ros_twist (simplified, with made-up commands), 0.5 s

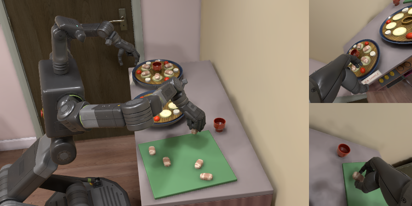R 545 -294 67, -1 0 -100, 72 -70 0, 13, tips 15 27 125, 15 67 125, 6 44 70, -10 41 62, -21 40 56. L 402 295 118, -1 0 -100, -97 26 0, 62, tips 15 -8 124, 24 -85 126, 6 -86 126, -10 -40 66, -22 -39 60. Base. Camera 54 -1394 1063, 22 78 -58, 95 -31 -5

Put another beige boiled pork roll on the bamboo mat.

right_twist: {linear: {x: -0.017, y: 0.225, z: 0.030}, angular: {x: 0.00, y: -0.01, z: -0.12}}
right_gripper: {position: 0.000}
right_thumb: {thumb_x: 0.000, thumb_y: 0.000, thumb_z: 0.000}
right_index: {index_x: 0.000, index_y: 0.000, index_z: 0.000}
right_middle: {middle_x: 0.000, middle_y: 0.000, middle_z: 0.000}
right_ring: {ring_x: 0.000, ring_y: 0.000, ring_z: 0.000}
right_little: {little_x: 0.000, little_y: 0.000, little_z: 0.000}
left_twist: {linear: {x: 0.000, y: 0.001, z: 0.000}, angular: {x: 0.00, y: 0.00, z: 0.00}}
left_gripper: {position: 0.062}
left_thumb: {thumb_x: 0.000, thumb_y: 0.000, thumb_z: 0.000}
left_index: {index_x: 0.000, index_y: 0.000, index_z: 0.000}
left_middle: {middle_x: 0.000, middle_y: 0.000, middle_z: 0.000}
left_ring: {ring_x: 0.000, ring_y: 0.000, ring_z: 0.000}
left_little: {little_x: 0.000, little_y: 0.000, little_z: 0.000}
cmd_vel: {linear: {x: 0.000, y: 0.000}, angular: {z: 0.000}}
